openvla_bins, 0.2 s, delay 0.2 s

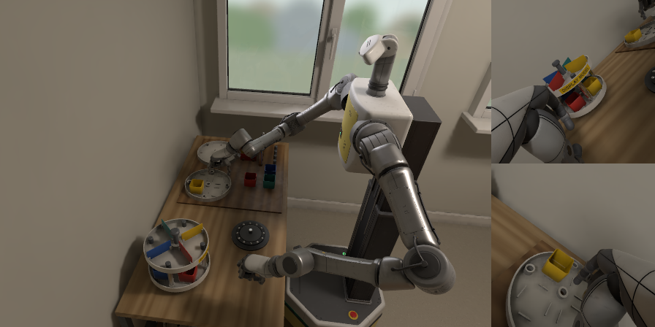R -134 48 1647, -2 81 58, -99 -9 9, 53, tips 11 3 134, 16 98 135, 7 47 80, -11 44 71. L 15 389 1120, -22 74 64, 90 41 -17, 12, tips 16 -31 122, 18 -72 124, 7 -47 80, -11 -43 71. Base. Camera 1129, 2 -80 -59

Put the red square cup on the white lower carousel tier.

162 124 136 130 126 128 131 128 128 128 128 128 128 128 128 128 128 128 128 128 128 128 128 128 128 29 128 128 128 128 128 128 128 128 128 128 128 128 128 128 128
